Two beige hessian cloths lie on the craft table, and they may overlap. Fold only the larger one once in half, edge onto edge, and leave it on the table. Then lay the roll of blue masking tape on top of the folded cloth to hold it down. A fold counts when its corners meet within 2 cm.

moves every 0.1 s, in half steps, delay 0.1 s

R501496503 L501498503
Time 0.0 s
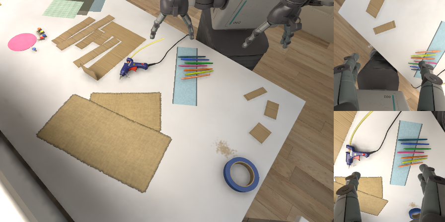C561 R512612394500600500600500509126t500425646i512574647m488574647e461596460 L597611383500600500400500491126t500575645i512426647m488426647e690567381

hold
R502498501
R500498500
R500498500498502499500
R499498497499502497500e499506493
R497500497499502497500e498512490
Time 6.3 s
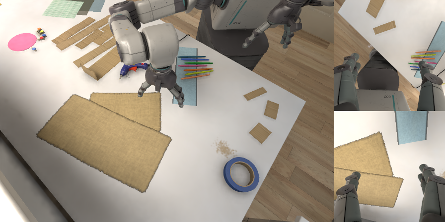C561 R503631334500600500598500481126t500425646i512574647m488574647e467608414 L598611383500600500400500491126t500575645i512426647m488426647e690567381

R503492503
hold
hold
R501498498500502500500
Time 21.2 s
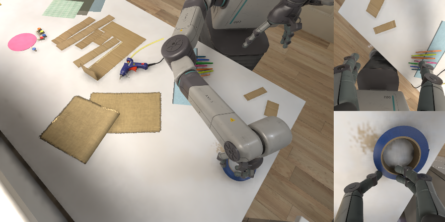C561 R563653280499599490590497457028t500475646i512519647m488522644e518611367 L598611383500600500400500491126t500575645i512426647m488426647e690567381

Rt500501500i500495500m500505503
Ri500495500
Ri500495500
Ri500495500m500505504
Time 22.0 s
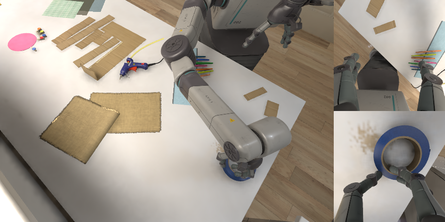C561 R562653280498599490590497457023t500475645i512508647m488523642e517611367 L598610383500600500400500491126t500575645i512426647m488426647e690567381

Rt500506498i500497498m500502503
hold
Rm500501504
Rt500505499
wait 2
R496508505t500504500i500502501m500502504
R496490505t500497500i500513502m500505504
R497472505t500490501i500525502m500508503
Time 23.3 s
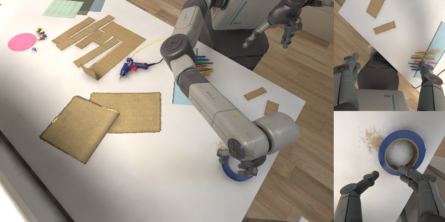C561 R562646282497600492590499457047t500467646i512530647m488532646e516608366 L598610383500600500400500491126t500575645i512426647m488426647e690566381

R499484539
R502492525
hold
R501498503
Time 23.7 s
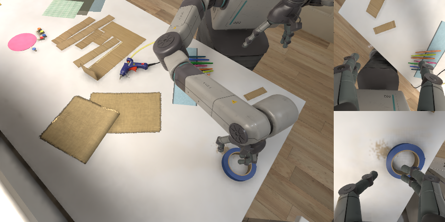C561 R561643289497600492590500457051t500465646i512534647m488533646e511609369 L598610383500600500400500491126t500575645i512426647m488426647e690566381

hold
hold
hold
R501500503
hold
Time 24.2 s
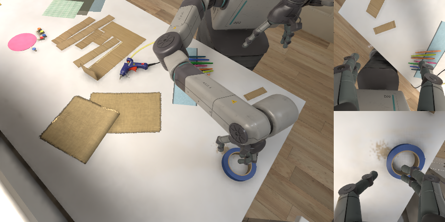C561 R561643289497600492590500457051t500465646i512534647m488533646e511608369 L598610383500600500400500491126t500575645i512426647m488426647e690566381

hold
hold
R499526502t500505500i500495500m500495500
R499554502
R499564502t500505500i500495500
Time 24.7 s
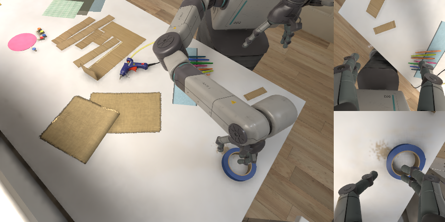C561 R561645289497600492590500457050t500466646i512533647m488533646e510610369 L598610383500600500400500491126t500575645i512426647m488426647e690566381

R502554501t500505500i500495500m500495500
R503530503t500506500i500495500m500495500
R503508503t500506500i500495500m500495500
Rt500506500i500495500m500495500
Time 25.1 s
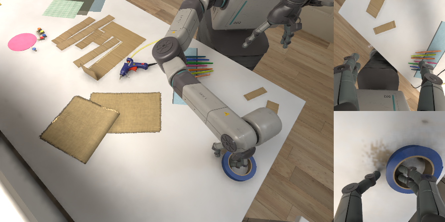C561 R561657289497600492590500457037t500473646i512527647m488527646e510615370 L598610383500600500400500491126t500575645i512426647m488426647e690567381

Rt500506500i500495500m500495500
Rt500506500i500495500m500495500
Rt500506500i500495500m500495500
Rt500506500i500495500m500495500
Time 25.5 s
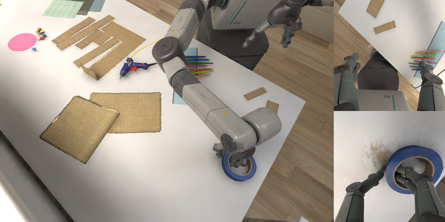C561 R561657289497600492590500457024t500480646i512521647m488521646e510615370 L598610383500600500400500491126t500575645i512426647m488426647e690566381

Rt500506500i500495500m500495500
Rt500506500i500494500m500495500
Rt500500499i500494500m500501500
Rt500508497i500495498m500494498
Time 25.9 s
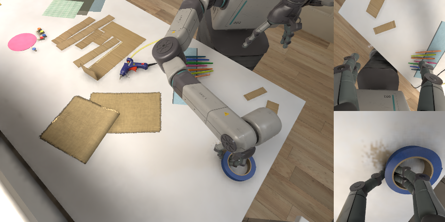C561 R561657289497600492590500457015t500485646i512517647m488517647e510615370 L598610383500600500400500491126t500575645i512426647m488426647e690566381

Rt500515493i500490496m500489496
R501498503t500516493
Ri500491496
R501492503i500490496m500489496
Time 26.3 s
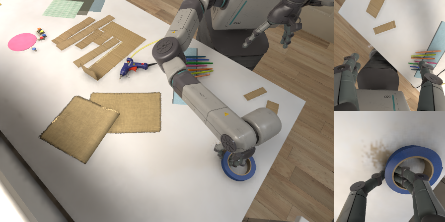C561 R561657289497600492590500457013t500486645i512515647m488517647e510615370 L598610383500600500400500491126t500575645i512426647m488426647e690567381

R497472503t500514494
R491446505
R475426511
R456424515t500514494i500488496m500487496
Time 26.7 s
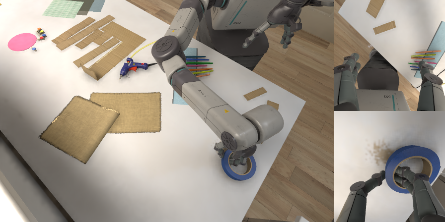C561 R560651289497600492590500457012t500487645i512516647m488517647e509612370 L598611383500600500400500491126t500575645i512426647m488426647e690567381

R430438518t500516493i500487495m500486495
R411460525t500518492i500485494m500484494
R401482527t500519491
R400492526
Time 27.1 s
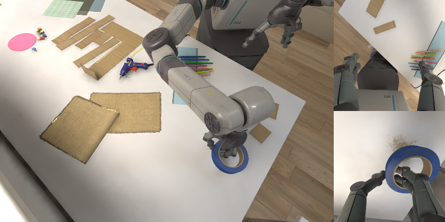C561 R545639293497600492590500457012t500487645i512516647m488517647e500608375 L598610383500600500400500491126t500575645i512426647m488426647e690566381

R399496528
R399496528
R399496528
R399496528
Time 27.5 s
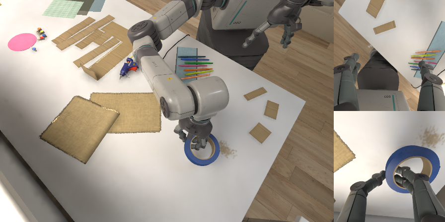C561 R523639299497600492590500457012t500487645i512516647m488517647e486608385 L598610383500600500400500491126t500575645i512426647m488426647e690567381

R399496528
R399496528
R399496528
R401494527
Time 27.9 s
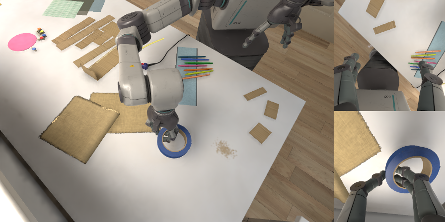C561 R500639305497600492590500457012t500487645i512516647m488517647e476607396 L598610383500600500400500491126t500575645i512426647m488426647e690567381

R399494528
R401496527
R400496526
R400496526
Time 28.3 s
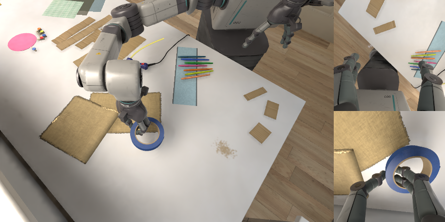C561 R478639311497600492590500457012t500487645i512516647m488517647e470605406 L598610383500600500400500491126t500575645i512426647m488426647e690567381

R399496528
R398496530
R398496530
R401496529
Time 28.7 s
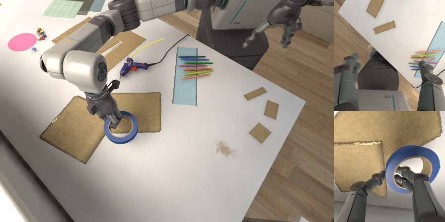C561 R455639316497600492590499457012t500487645i512516647m488517647e467603412 L598610383500600500400500491126t500575645i512426647m488426647e690567381

R401494527t500518492i500484493m500483493
R399494528
R400494526
R401496527
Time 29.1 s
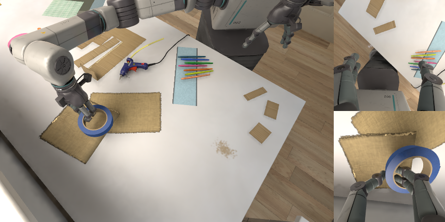C561 R433639322497600492590499457012t500487645i512515647m488517647e466602413 L598610383500600500400500491126t500575645i512426647m488426647e690567381

R404502526
R409512526
R440536521
R467558514
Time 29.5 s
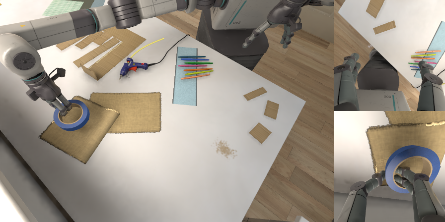C561 R411641328498600492590499457012t500487645i512515647m488517647e470598406 L598610383500600500400500491126t500575645i512426647m488426647e690567381

R485556509
R497540503
R503528503
R505524504
